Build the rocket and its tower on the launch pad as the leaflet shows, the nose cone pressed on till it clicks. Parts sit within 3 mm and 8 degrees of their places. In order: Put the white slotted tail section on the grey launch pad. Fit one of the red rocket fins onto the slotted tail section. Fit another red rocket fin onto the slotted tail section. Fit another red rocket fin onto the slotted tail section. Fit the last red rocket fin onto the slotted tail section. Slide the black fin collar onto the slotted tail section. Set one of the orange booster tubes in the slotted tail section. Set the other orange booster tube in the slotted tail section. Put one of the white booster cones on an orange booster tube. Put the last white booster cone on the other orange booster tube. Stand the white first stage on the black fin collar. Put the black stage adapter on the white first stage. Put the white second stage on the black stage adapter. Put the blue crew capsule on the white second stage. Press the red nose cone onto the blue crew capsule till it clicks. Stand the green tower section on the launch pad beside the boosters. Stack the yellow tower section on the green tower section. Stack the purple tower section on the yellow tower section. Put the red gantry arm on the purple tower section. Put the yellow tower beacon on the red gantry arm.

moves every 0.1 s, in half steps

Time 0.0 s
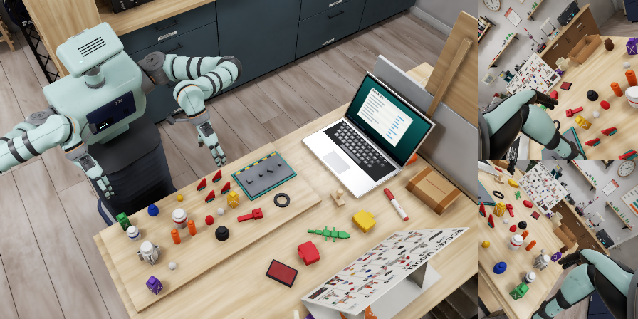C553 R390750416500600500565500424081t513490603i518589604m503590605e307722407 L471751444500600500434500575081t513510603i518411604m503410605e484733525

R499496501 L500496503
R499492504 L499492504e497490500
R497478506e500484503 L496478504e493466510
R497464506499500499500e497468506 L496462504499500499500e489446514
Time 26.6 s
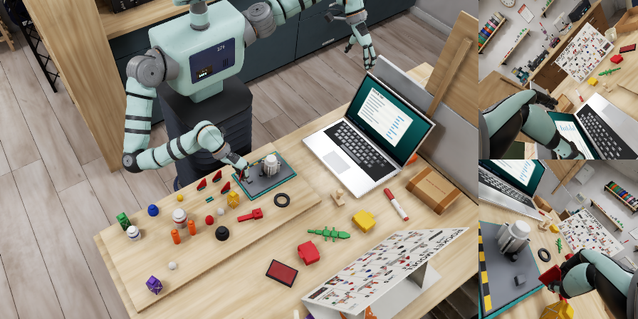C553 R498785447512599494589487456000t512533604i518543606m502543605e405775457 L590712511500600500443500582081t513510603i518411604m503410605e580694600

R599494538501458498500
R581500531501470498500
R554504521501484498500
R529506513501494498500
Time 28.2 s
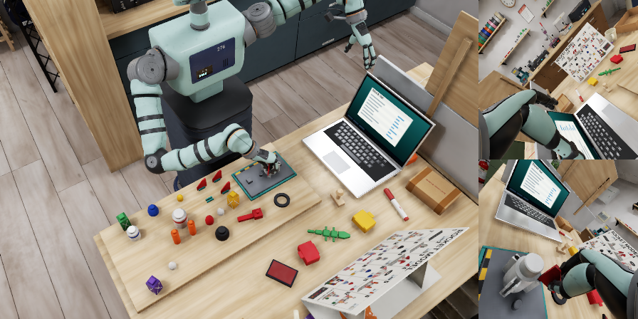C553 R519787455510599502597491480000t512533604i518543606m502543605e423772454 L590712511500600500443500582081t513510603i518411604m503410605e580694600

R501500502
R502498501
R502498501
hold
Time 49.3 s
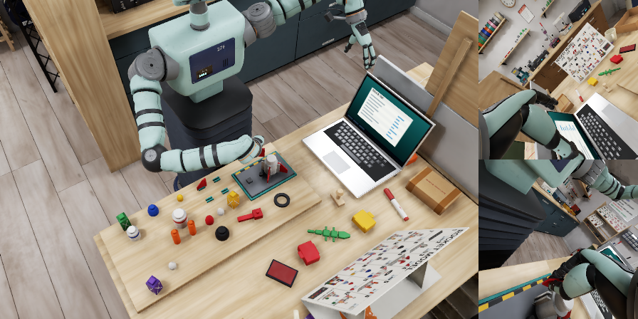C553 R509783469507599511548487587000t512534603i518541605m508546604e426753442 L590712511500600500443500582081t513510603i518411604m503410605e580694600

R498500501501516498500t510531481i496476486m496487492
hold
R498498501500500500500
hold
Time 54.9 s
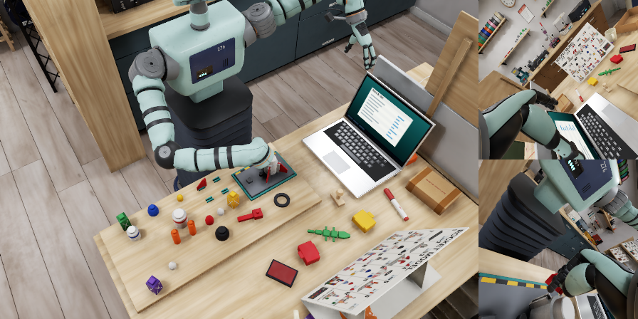C553 R509785469507599515503485599000t506547598i515524597m505553608e437751444 L590712511500600500443500582081t513510603i518411604m503410605e580694600

R492470498
R475462480500504500500
R454460459500512500500
R431466438499532502500t513513494
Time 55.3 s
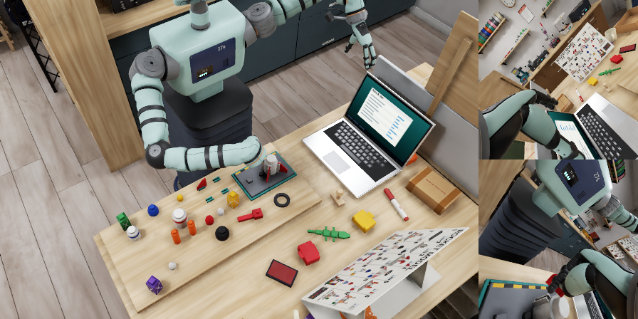C553 R503777463508599514511485598000t506547598i515523596m503553608e431747441 L590712511500600500443500582081t513510603i518411604m503410605e580694600

R414474424499550502500e383496486
R416482427499562502500t513512494m502476486
R426486434499566502500
R431486438499566502500t514513493
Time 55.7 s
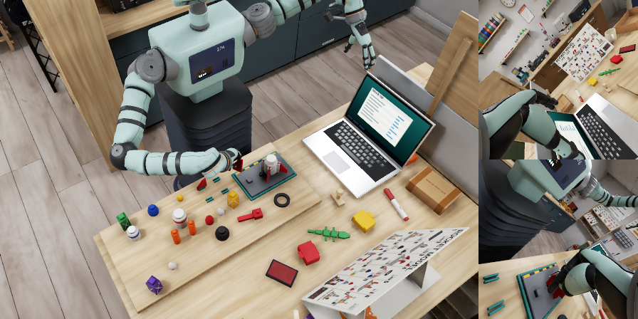C553 R486773446512599508555487582000t506546599i515523596m502553608e404745439 L589712511500600500443500582081t513510603i518411604m503410605e580694600

R431488438501568504500
R431490438501568504500
R431494438499568502500
R429496437499568502500t514512494
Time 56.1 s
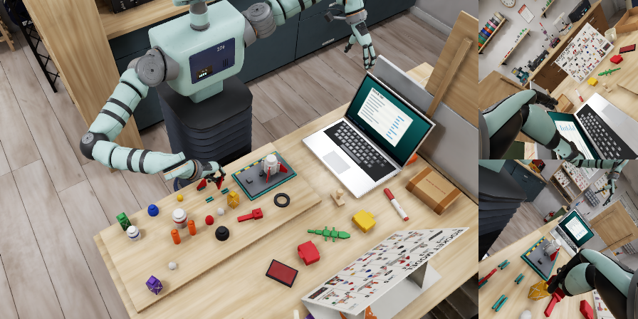C553 R470772431512599501590488543000t507546599i515523596m501553607e381740445 L590712511500600500443500582081t513510603i518411604m503410605e580694600

R429496437501568502500
R429498437501568502500
R431502438501570502500
R432506436501570502500
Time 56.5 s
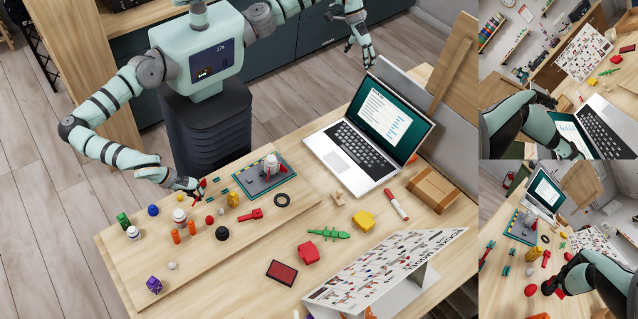C553 R455772416510599497599490490000t508545600i515523596m501552607e366730454 L589712511500600500443500582081t513510603i518411604m503410605e580694600

R432508436499570502500i499495496m504477485
R429514437499570502500
R429520437501570502500
R431526438502572501500
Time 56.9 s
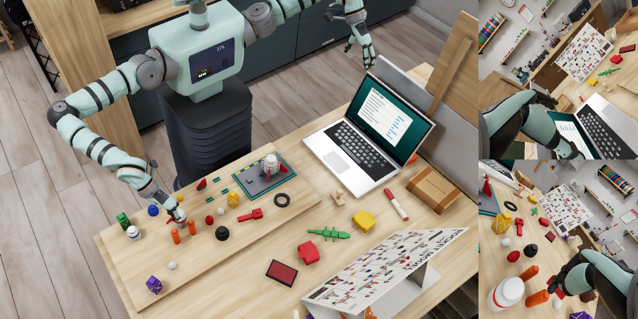C553 R439776401506600494580491440000t508545600i515523596m501552607e360721459 L589712511500600500443500582081t513510603i518411604m503410605e580694600

R433536438502572501500
R435552439501570502500
R440568444501566502500
R454578457500554500500m504476485
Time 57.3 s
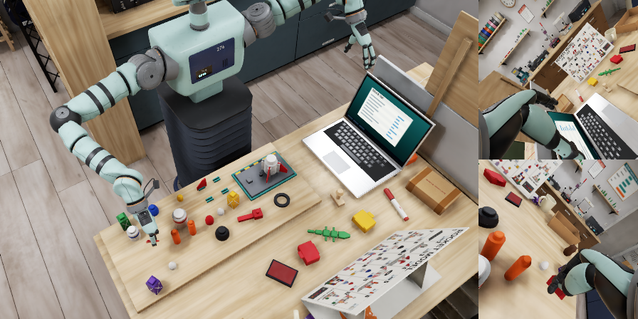C553 R426789388503600494541493409000t508545600i515523596m501552607e360726459 L589712511500600500443500582081t513510603i518411604m503410605e580694600

R471580472499540502500
R485562487499522502500
R494540498
R499522504
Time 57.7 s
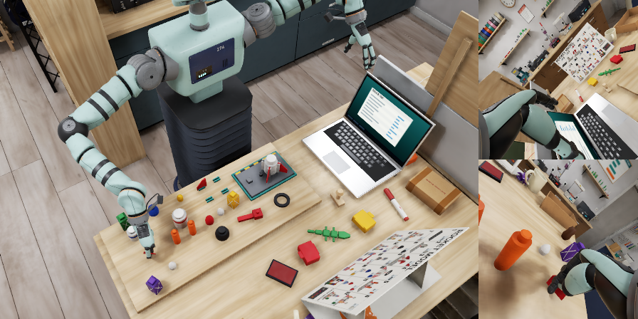C553 R423802385502600494528494404000t508545600i515523596m501551607e362737458 L589712511500600500443500582081t513510603i518411604m503410605e580694600

R501510502
R501506502
hold
R501502502
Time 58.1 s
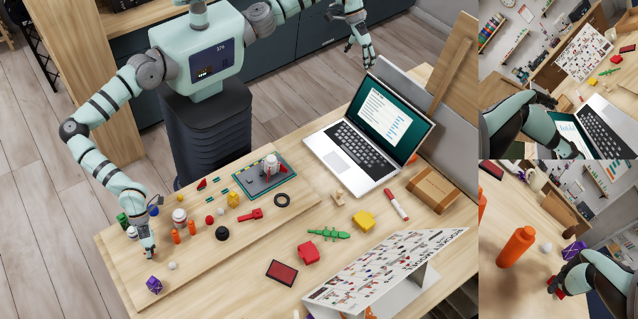C553 R423803385502600493528493404000t508545600i515523596m501551607e363738458 L589712511500600500443500582081t513510603i518411604m503410605e580694600

R501502502
hold
R501502502500500500500
Rm504476484
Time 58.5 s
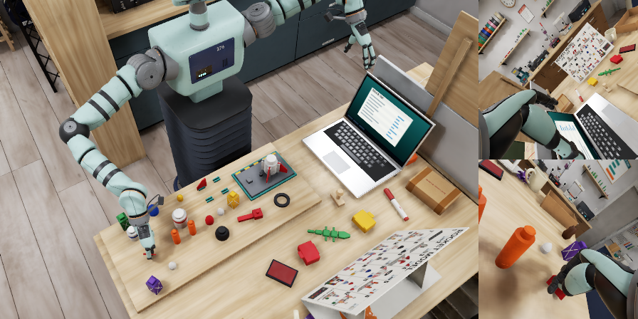C553 R423803385502600493528493404000t508545600i515523596m501551607e363738458 L589712511500600500443500582081t513510603i518411604m503410605e580694600

hold
Rt510510495i499496497m503483490
R501504504t504503499i500499499m501493497
R501506504t500499500i500501500m499500500
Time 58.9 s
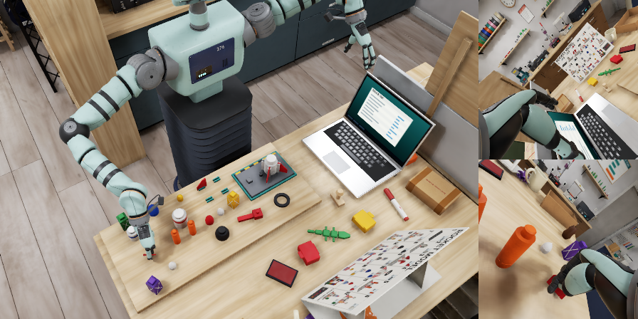C553 R423803385502600493528493404000t506545599i515523596m501554608e363739458 L589712511500600500443500582081t513510603i518411604m503410605e580694600

Rt500498501i500501501m499500500
Rt502497501i500502501m500500499
Rt502496501i501502501m500501499
Rt504490502i501508502m501503498
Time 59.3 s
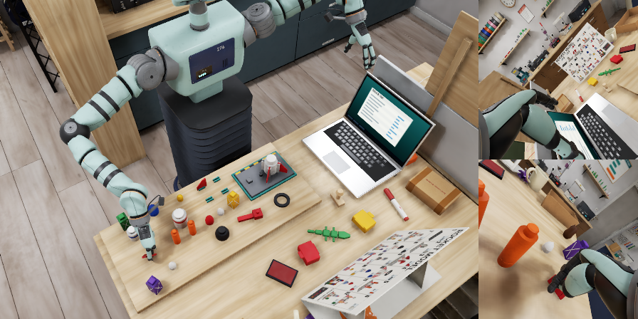C553 R423804385502600493528493404000t505544599i516524596m501556607e363739458 L589712511500600500443500582081t513510603i518411604m503410605e580694600

Rt506477505i503525508m502508498
Rt506473505i502529509m502509498
Rt505482503i501522506m502504499
Rt503492501i501516503m501499500
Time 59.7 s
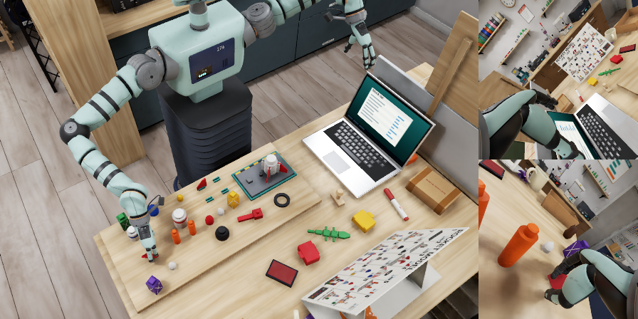C553 R423804385502600493528493404025t511520604i518551604m503564605e363739458 L589712511500600500443500582081t513510603i518411604m503410605e580694600

Rt502499501i500510501m501496500
Ri500510501
Rm500497500
Ri500501500
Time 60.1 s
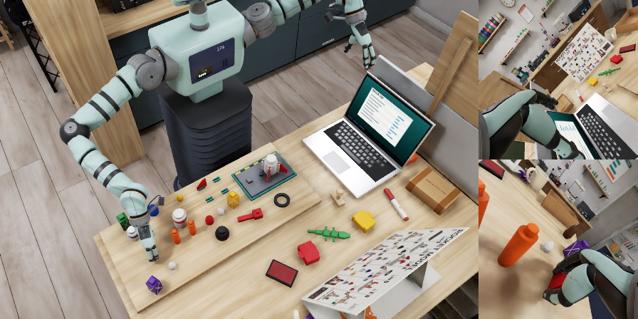C553 R423804385502600493528493404028t513520605i518561605m503560605e363739458 L589712511500600500443500582081t513510603i518411604m503410605e580694600

R501496502
Ri500498500
hold
hold
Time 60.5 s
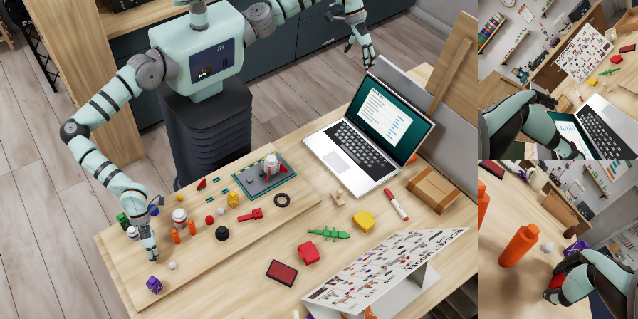C553 R423804385502600493528493404027t513520605i518559605m503559605e363739458 L589712511500600500443500582081t513510603i518411604m503410605e580694600

Rt500495500i500505500m500506500
Rt500489500i500511500m500512500
Rt500484500i500515500m500516500
Rt500482500i500517500m500517500
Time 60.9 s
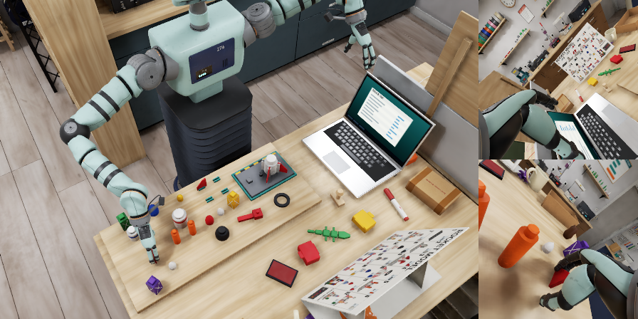C553 R423804385502600493528493404052t513508605i518572606m503572606e363739458 L589712511500600500443500582081t513510603i518411604m503410605e580694600

hold
Ri500506500
hold
hold
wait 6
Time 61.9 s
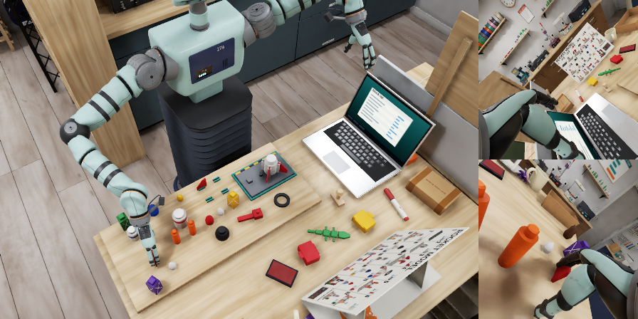C553 R423804385502600493528493404071t513498605i518581606m503581606e363739458 L589712511500600500443500582081t513510603i518411604m503410605e580694600

R499488502
R499474504
R502456507500492500500
R507440512500482500500
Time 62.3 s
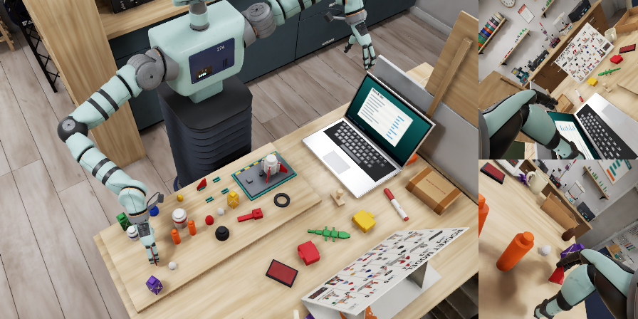C553 R423799386502600493530493405071t513498605i518581606m503581606e362735458 L589712511500600500443500582081t513510603i518411604m503410605e580694600

R516426524500470500500
R523420534502456501500
R531428543502446501500m500499500
R537442551502440501500
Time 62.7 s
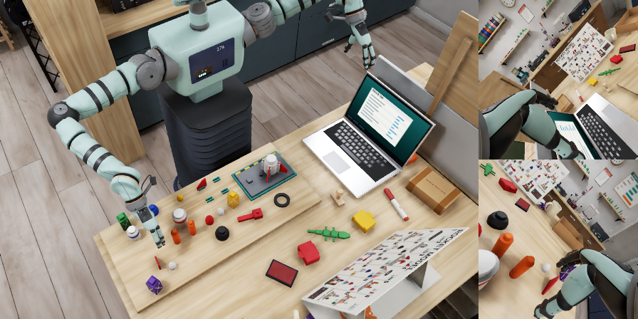C553 R429783393503600494558494419071t513498605i518581606m503581606e359721460 L589712511500600500443500582081t513510603i518411604m503410605e580694600

R543456559502436501500
R547468564502436499500
R549480567502436499500
R551492567502434501500e507536490
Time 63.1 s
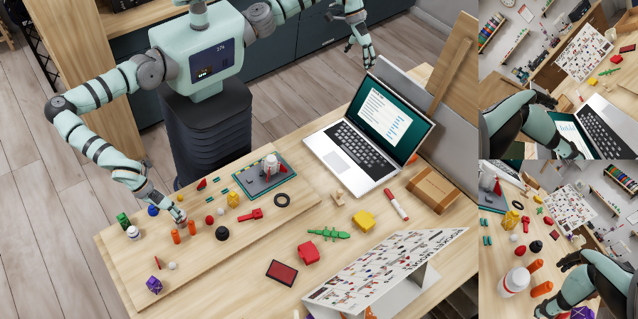C553 R439777406504600497589495455071t513498605i518581606m503580606e359718460 L589712511500600500443500582081t513510603i518411604m503410605e580694600

R551502567502434501500e511554484
R551514567502434501500
R549526565502434501500
R544538561502436501500
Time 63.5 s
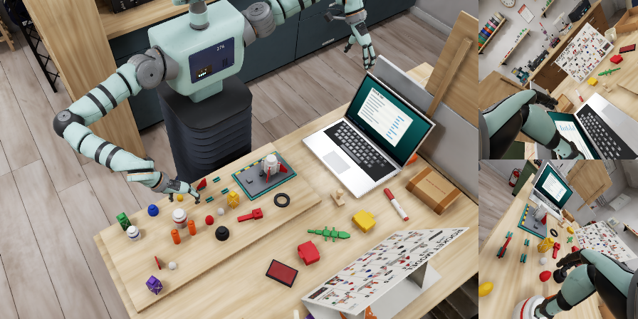C553 R449780421504600499600496504071t513498605i518581606m503580606e363730456 L589712511500600500443500582081t513510603i518411604m503410605e580694600

R540552554502440501500
R534564546500444500500
R525564537500454500500
R514556523500468500500
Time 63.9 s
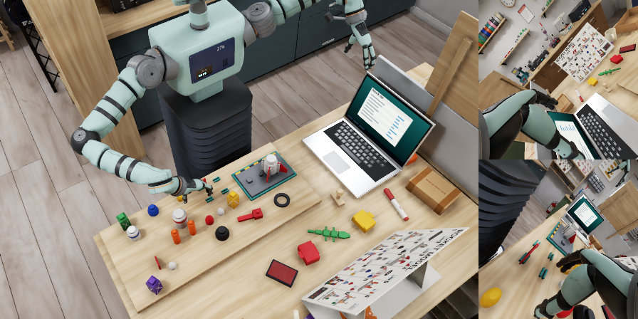C553 R457794431503600501590496544071t513498605i518581606m503580606e372744452 L590712511500600500443500582081t513510603i518411604m503410605e580694600

R507540512500482500500
R502524507
R499510504499498502500
hold
